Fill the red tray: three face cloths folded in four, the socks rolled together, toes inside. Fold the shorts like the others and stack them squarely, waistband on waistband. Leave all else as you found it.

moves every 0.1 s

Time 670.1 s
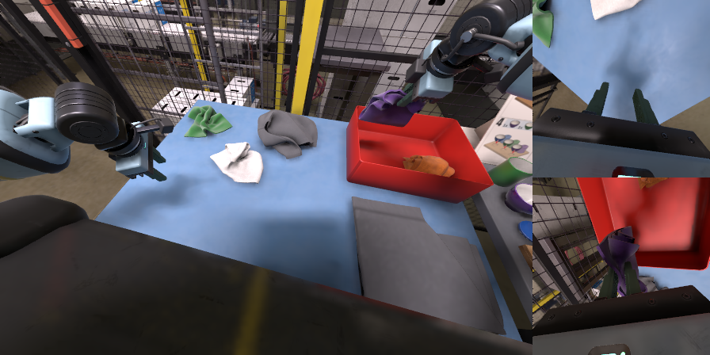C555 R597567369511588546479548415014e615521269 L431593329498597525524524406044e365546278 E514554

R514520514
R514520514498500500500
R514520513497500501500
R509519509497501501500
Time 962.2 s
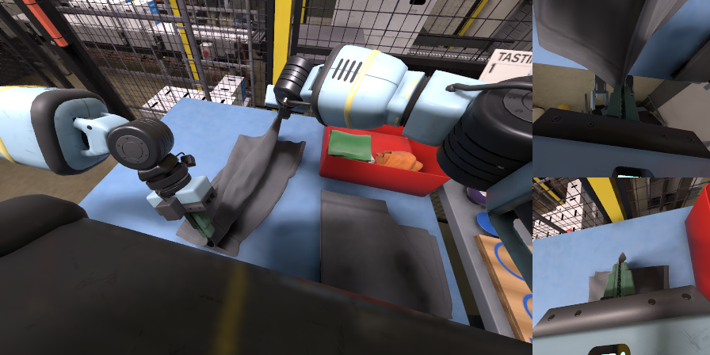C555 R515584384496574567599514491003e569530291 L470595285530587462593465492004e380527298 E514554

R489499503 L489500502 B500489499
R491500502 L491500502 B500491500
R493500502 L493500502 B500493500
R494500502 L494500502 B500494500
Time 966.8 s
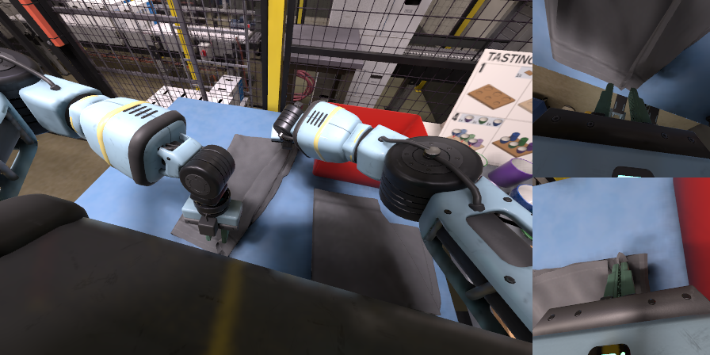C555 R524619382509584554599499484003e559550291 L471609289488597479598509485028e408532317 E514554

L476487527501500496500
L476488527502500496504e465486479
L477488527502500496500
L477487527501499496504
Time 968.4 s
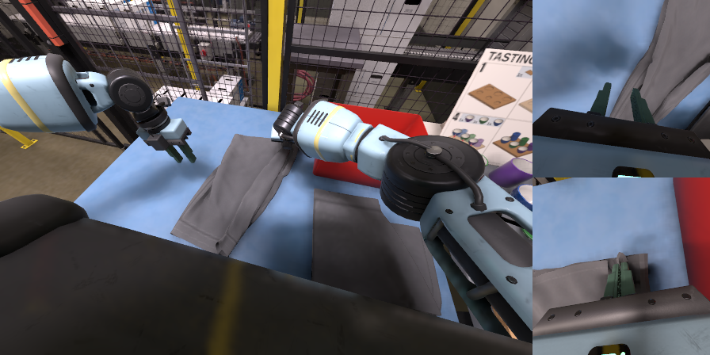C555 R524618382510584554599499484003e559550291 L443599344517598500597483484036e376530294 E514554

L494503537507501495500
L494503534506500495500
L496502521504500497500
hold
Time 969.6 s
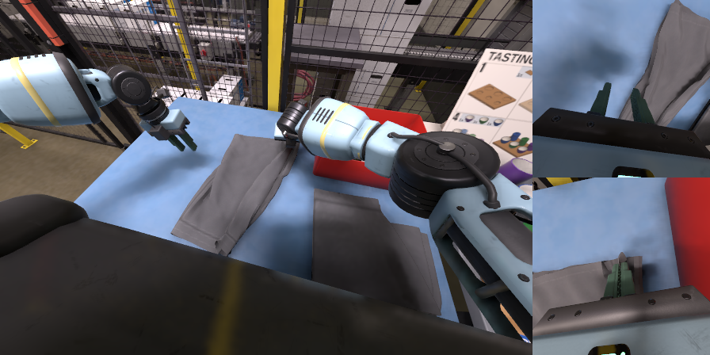C555 R527617382511584554599498484003e562548291 L441600355523597507596479482036e377530296 E514554

R506508499499500499500
R505508499499500499510
R503505500500500500509
hold
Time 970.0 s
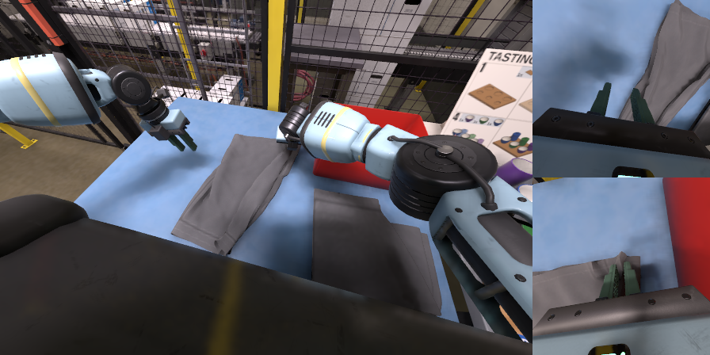C555 R529620382511584553599497484012e563549291 L441600355523597507596479482036e377530296 E514554

R501500500500500500497
R500500500
R500500500500500500503
R500500500500500500514
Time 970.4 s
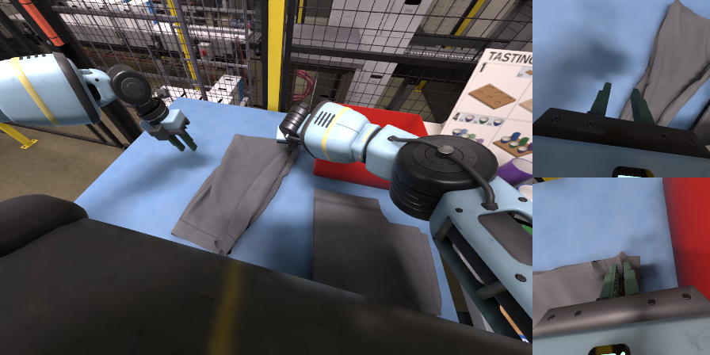C555 R529620382511584553599497484017e563549291 L441600355523597507596479482036e377530296 E514554

hold
R500499500
R499492498499500500500
R498484496498500500504
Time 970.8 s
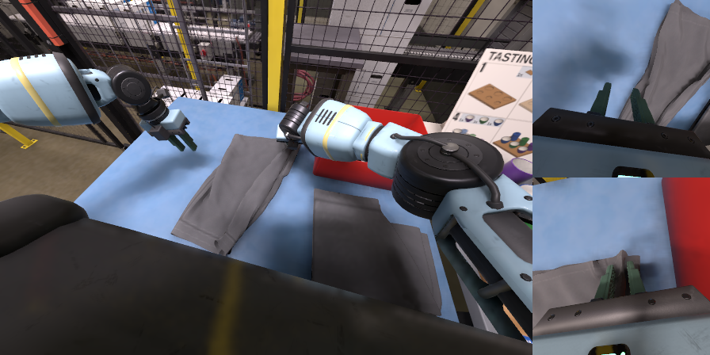C555 R529617381511584552599497484026e563548291 L441600355523597507596479482036e377530296 E514554

R498479496498500500500
R497481495498500501500
R499489497
hold
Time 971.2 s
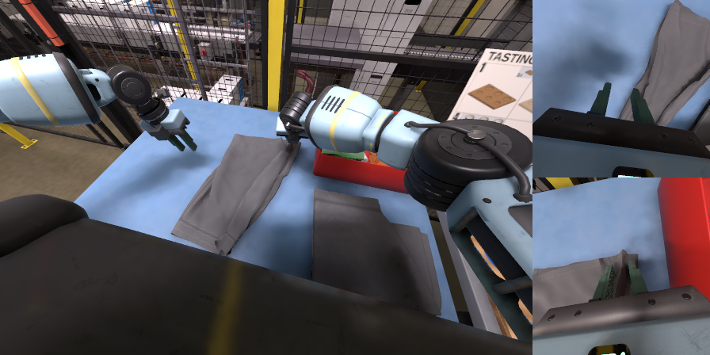C555 R528611380510586551599498484026e566543291 L441600355523597507596479482036e377530296 E514554

R500500500
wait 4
R499501500
hold
hold
hold
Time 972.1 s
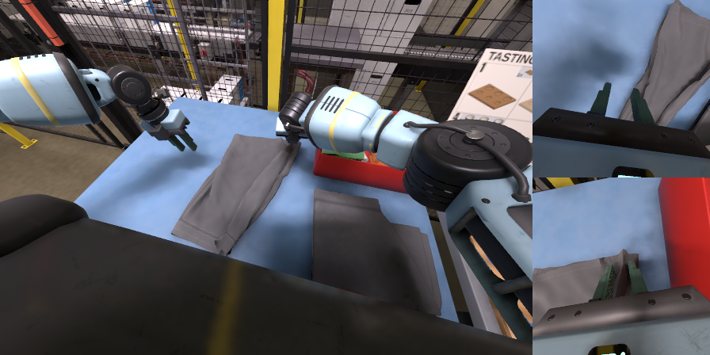C555 R528611380510586551599498484026e566543291 L441600355523597507596479482036e377530296 E514554

R490498487496502500500
R480496473493504501503
R476495467493504502500
R477496467493504502500
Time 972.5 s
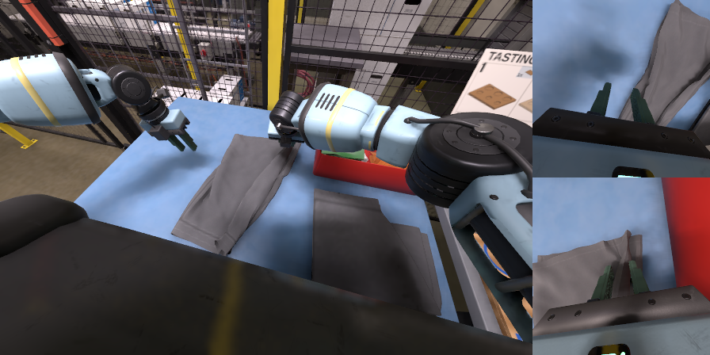C555 R521610370511589543598498479029e566541292 L441600355523597507596479482036e378530296 E514554

R477496468492504501500
R477496467492505501500
R476496467492505502500
R476495467492504502500
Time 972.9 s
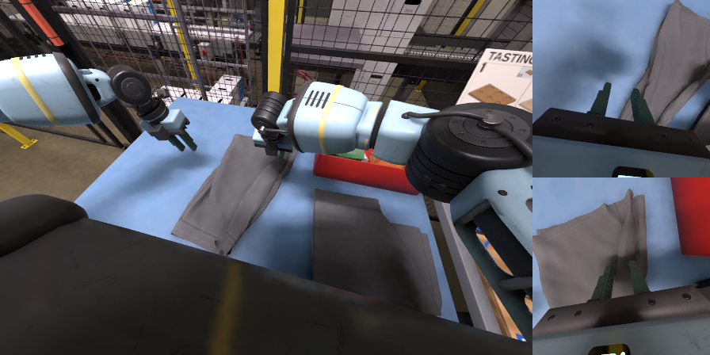C555 R511608356511594532596498473029e563538292 L441600355523597507596479482036e377530296 E514554

R477495468492504501500
R477496468492504501503
R477496468492504502500
R477496467492505502500
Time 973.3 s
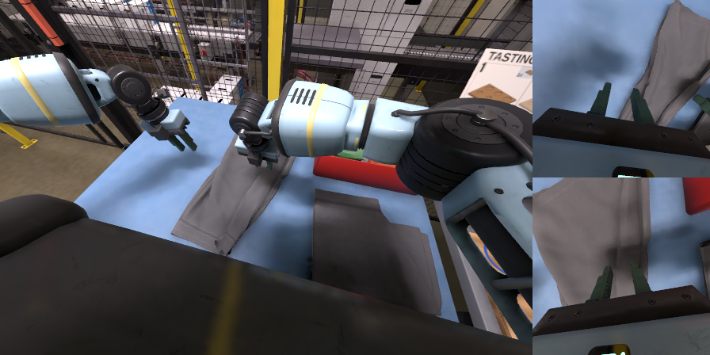C555 R500606342511597520594496467032e559537292 L441600355523597507596479482036e377530296 E514554

R477496467492505502500
R478496470493504501500
R487497482495502501500
hold
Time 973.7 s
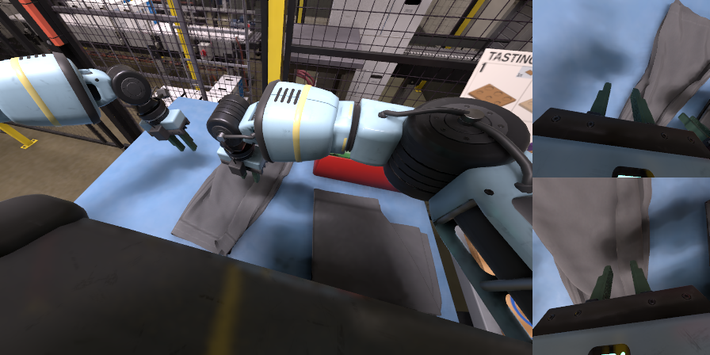C555 R492604330510599510592495462032e555536292 L441600355523597507596479482036e378530296 E514554

R500501500
hold
hold
hold
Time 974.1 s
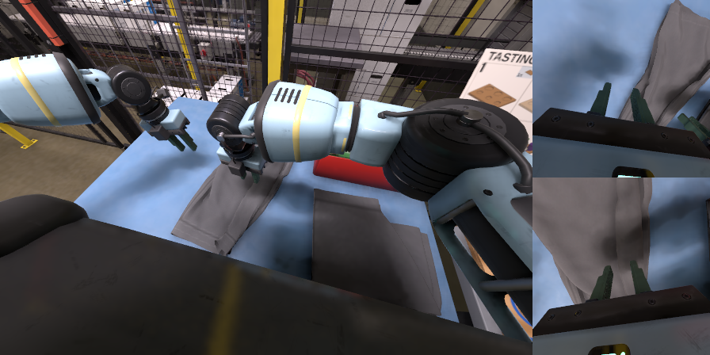C555 R492604330509599510593495462032e555537292 L441600355523597507596479482036e377530296 E514554

R497509496497502501500
R494519493494504503496
R493523492492505503500
R493522493493505503500
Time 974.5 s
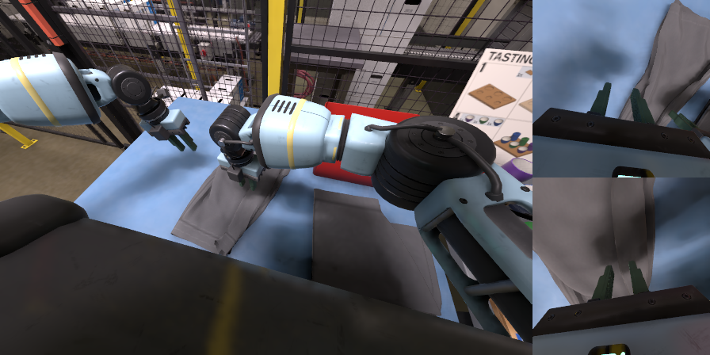C555 R489612327506600500590494457028e553542291 L441600355523597507596479482036e377530296 E514554

R496519495496503502500
R499515498
R500513500
R500512501
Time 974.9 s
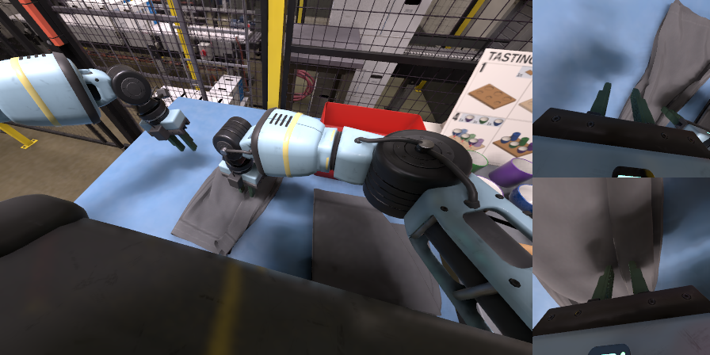C555 R489619326505600498590495456028e552547291 L441600355523597507596479482036e377530296 E514554

R500507501
hold
hold
R500500500500500500490
R500500500500500500490
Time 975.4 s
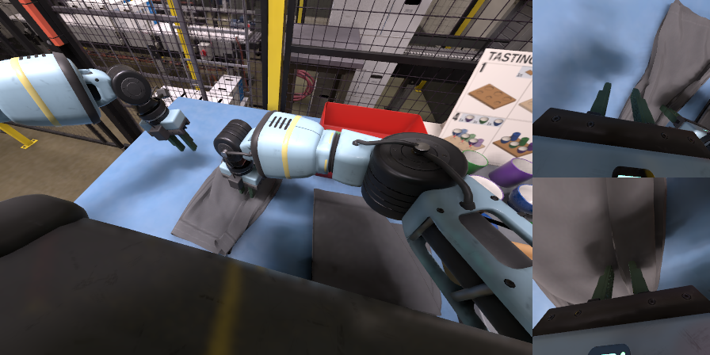C555 R489620326505600498590495456026e552548291 L441600355523597507596479482036e377530296 E514554

hold
R499500500500500500503
R499500500500500500496
hold
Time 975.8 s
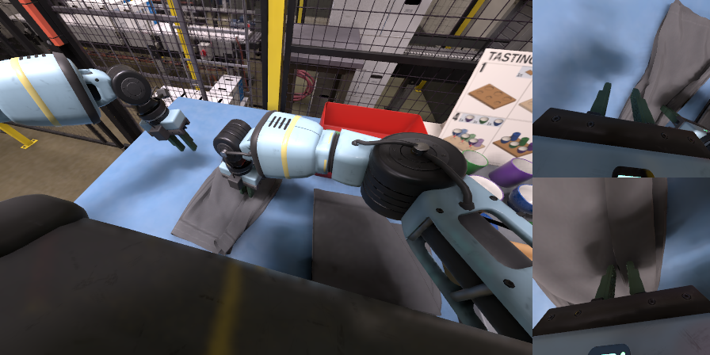C555 R488620326505600498590495456015e551548291 L441600355523597507596479482036e377530296 E514554

hold
R500500501
R500500501500500500493
R499500500500500500493
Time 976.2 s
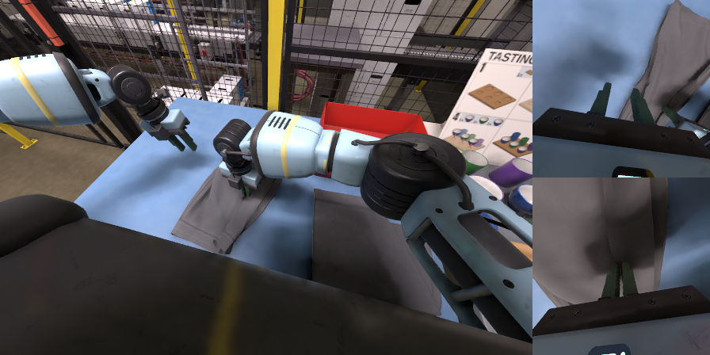C555 R488620326505600498590495456004e551548291 L441600355523597507596479482036e377530296 E514554

R499500500500500500505
hold
hold
R500500500500500500495
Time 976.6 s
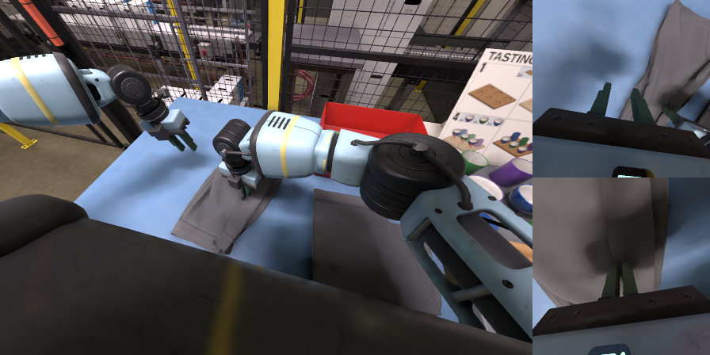C555 R488620326505600498590495456007e551548291 L441600355523597507596479482036e377530296 E514554

hold
hold
hold
R499500501
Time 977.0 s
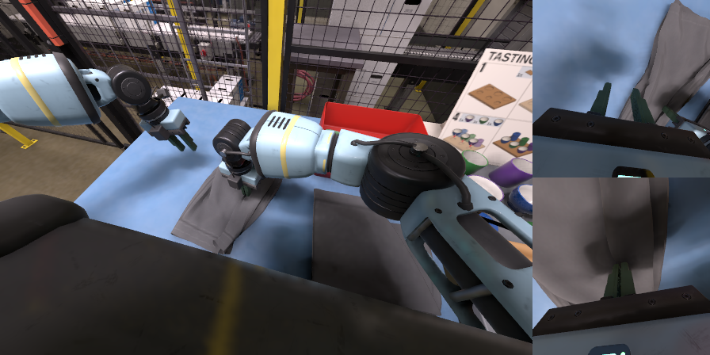C555 R488620326505600498590495456002e551548291 L441600355523597507596479482036e377530296 E514554

hold
R500499499
R502494498501500502500
R504489498502500504500
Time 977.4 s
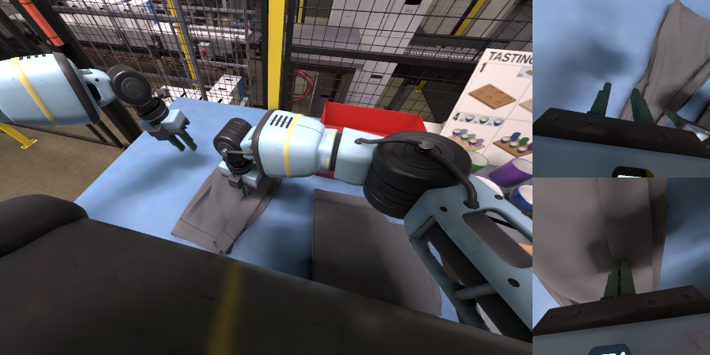C555 R488618326503600499590497456002e552547291 L441600355523597507596479482036e377530296 E514554

R506487498502500504500
R505486498501500504500
R505486498501500504500
R505487498502500504500
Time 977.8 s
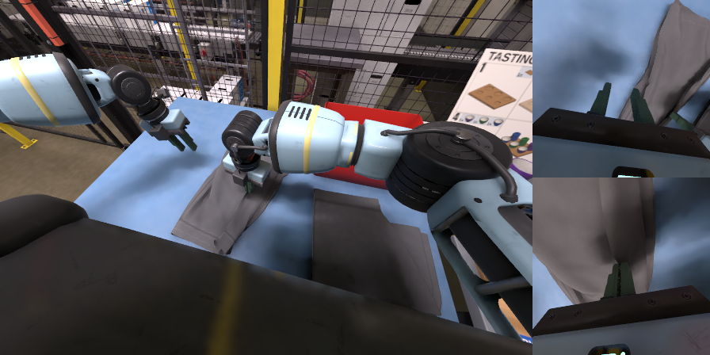C555 R491612325497600502590504456002e560544291 L441600355523597507596479482036e377530296 E514554

R503492499
hold
hold
hold
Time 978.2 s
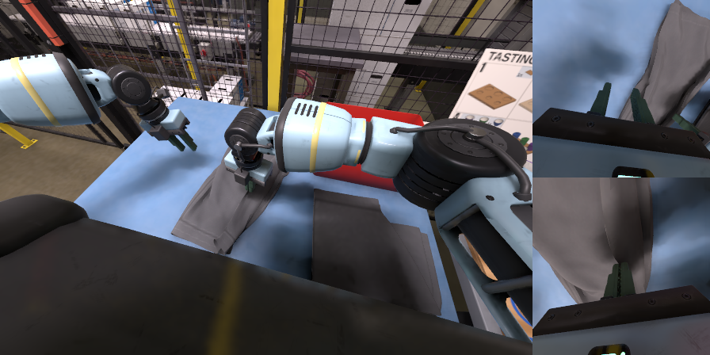C555 R491611325495600502590505456002e563543292 L441600355523597507596479482036e377530296 E514554

hold
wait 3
R501495499501500502500
R503490498502500504500
R504488498502500505500
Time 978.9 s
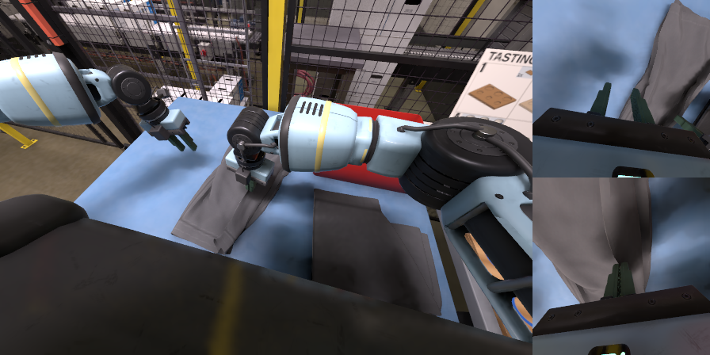C555 R492609324493600504589508456002e566542291 L441600355523597507596479482036e377530296 E514554

R504488498502500505500
R503489498502500505500
R504490497502500505500
R506496496502500506500
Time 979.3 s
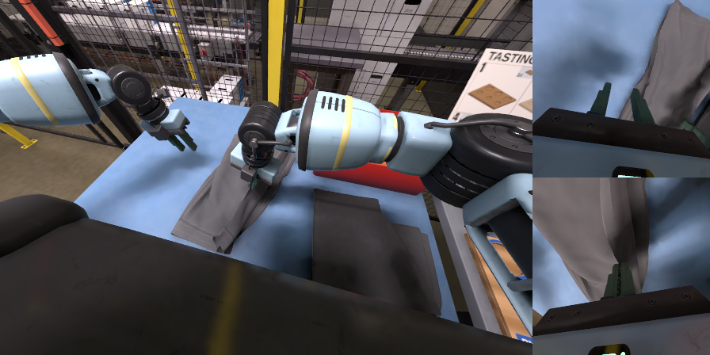C555 R493604323485599507588517456002e573541291 L441600355523597507596479482036e377530296 E514554

R509503496502500507500e523502496
R511506495503500507500
R511505495503499507500
R511506495503499507500
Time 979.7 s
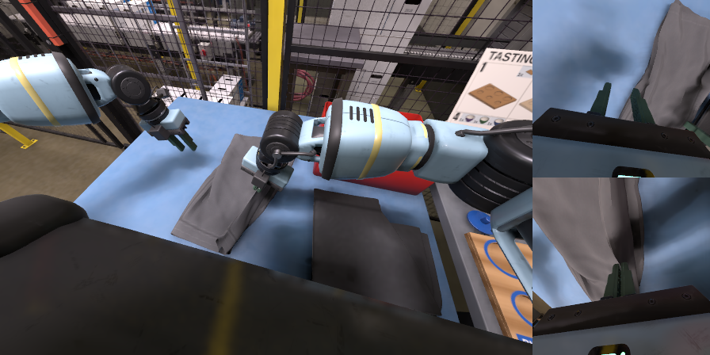C555 R498605321475596511586528458002e583542289 L441600355523597507596479482036e377530295 E514554

R511507495503500507500
R509510496502501506500
R506512497502500505500
R505513498502500504500
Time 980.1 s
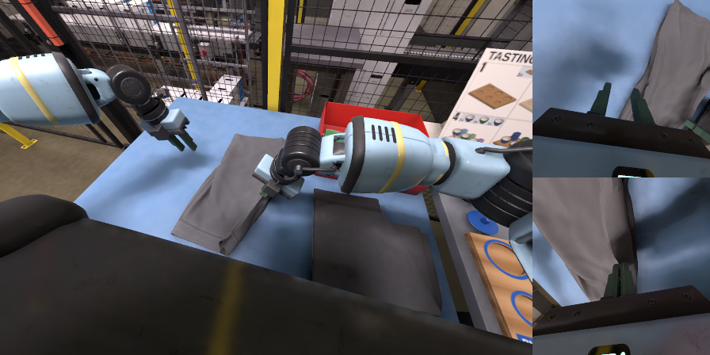C555 R502610320466593515583537459002e592547285 L441600355523597507596479482036e377530295 E514554

R505513498502500504500
R506512498502500504500
R505511497502500504500
R503507499
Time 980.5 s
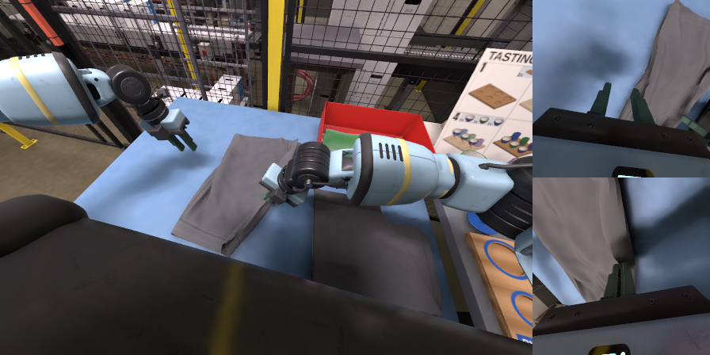C555 R504615319461590518581543460002e597551282 L441600355523597507596479482036e377530295 E514554

R501503499500500501500
hold
R500500500
hold
hold
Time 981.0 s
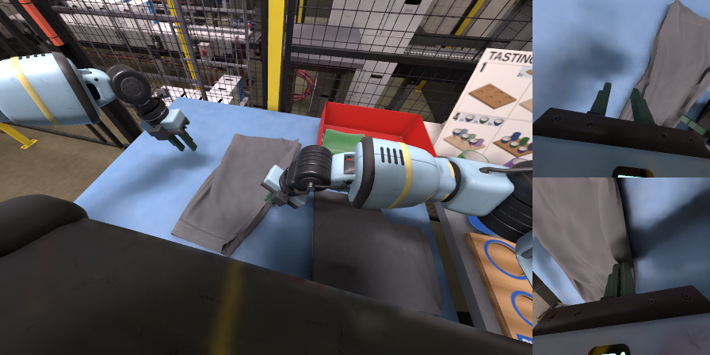C555 R504616318460590518580544460002e597552282 L441600355523597507596479482036e377530295 E514554

R500503500
R500506500
R500507500
R500506500500500500510
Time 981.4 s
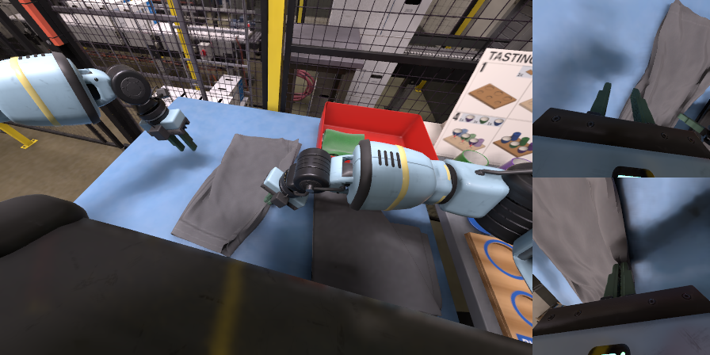C555 R504618318460590518581544460002e597553282 L441600355523597507596479482036e377530296 E514554

R500504500500500500508
R501502500500500500518
R502500499
R502498499500500500520
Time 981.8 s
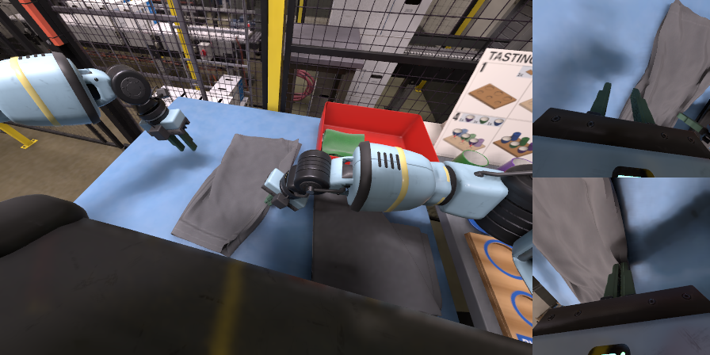C555 R505619318460590518581544460002e597554282 L441600355523597507596479482036e377530296 E514554

R504492500502500497500
R506485500503499494516
R507481500502498493500
R507481504502499493500
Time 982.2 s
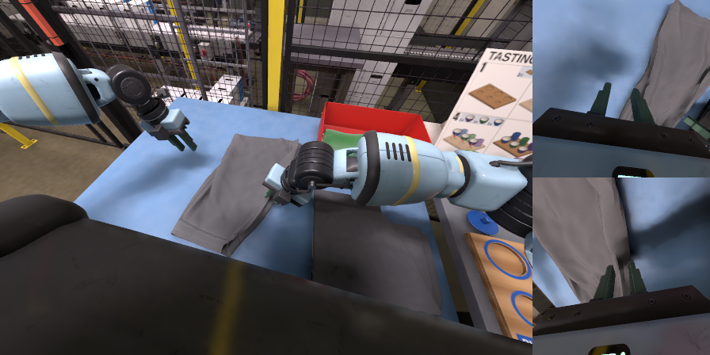C555 R507612318467592520585538463024e597549283 L441600355523597507596479482036e377530296 E514554

R508487519504499492500
R509492534506498491500
R510495542506498491500
R510494543507499490503e482487508
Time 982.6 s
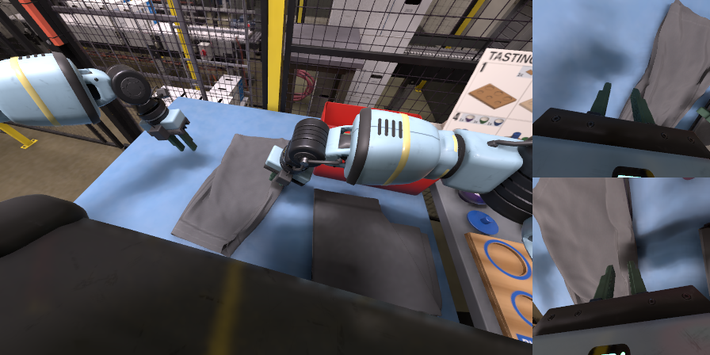C555 R512608333479594527590529467024e593543285 L441600355523597507596479482036e377530295 E514554

R510494542507499490500e480487508
R510494543507498490503
R511495543507498490500
R510494543507498491500
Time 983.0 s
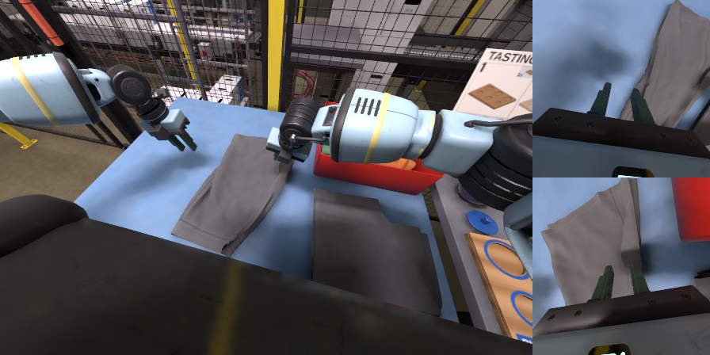C555 R516606352493593536594518473029e583539289 L441600355523597507596479482036e377530296 E514554

R510494543507499491500
R510494542507499490500
R510494542507498490500
R509495540507498491500
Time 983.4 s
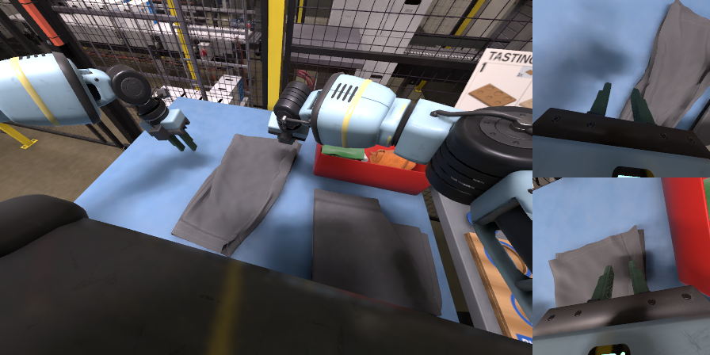C555 R521603371505589545597507476029e572539291 L441600355523597507596479482036e377530296 E514554

R505498524505499494500
R502500508
R501500501
hold
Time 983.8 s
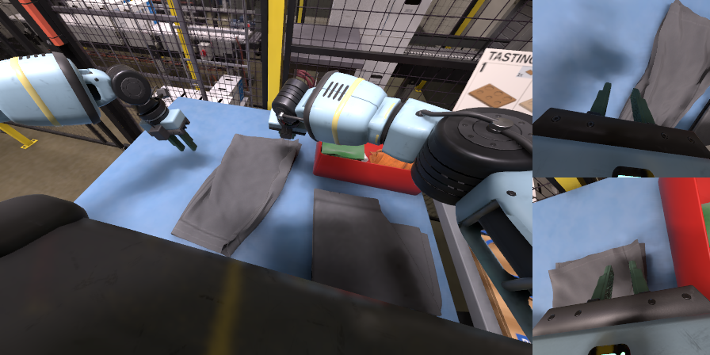C555 R522603375508587548597504477029e567539292 L441600355523597507596479482036e377530296 E514554

R499502501
R500511506501500499500
R500522510501499498500
R500526513501498497500
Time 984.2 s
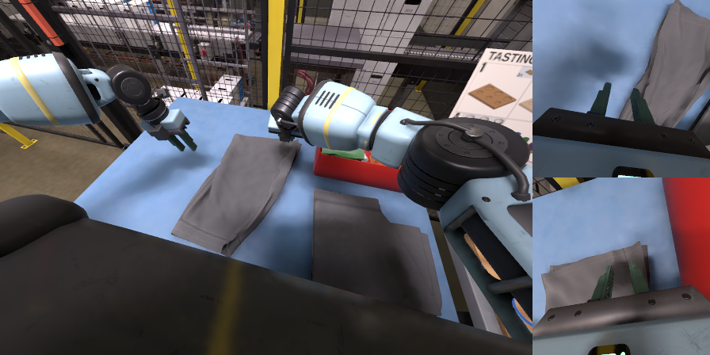C555 R522609378509587549598502478029e564543292 L441600355523597507596479482036e377530296 E514554

R500525513502498497500
R500521507502499498500
R500516502
R500513500
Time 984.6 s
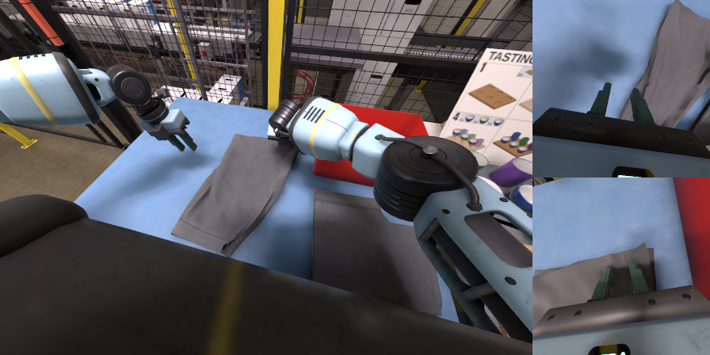C555 R522618381511586550598500479029e557550291 L441600355523597507596479482036e377530296 E514554

R500513500
R500508500
R500503500
hold
hold
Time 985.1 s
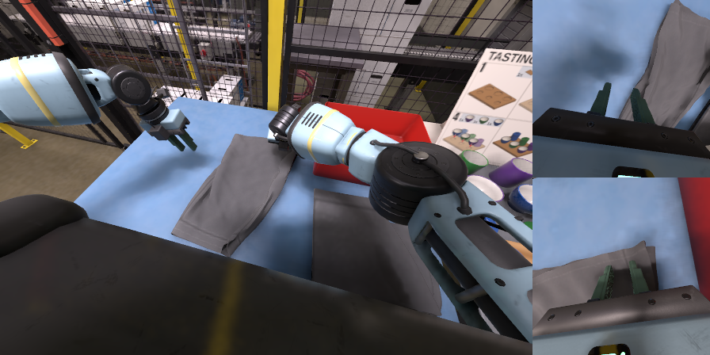C555 R522620381511586551598500479029e556552290 L441600355523597507596479482036e377530296 E514554

R500500500500500500490
R500500500500500500490
hold
R500501500500500500504
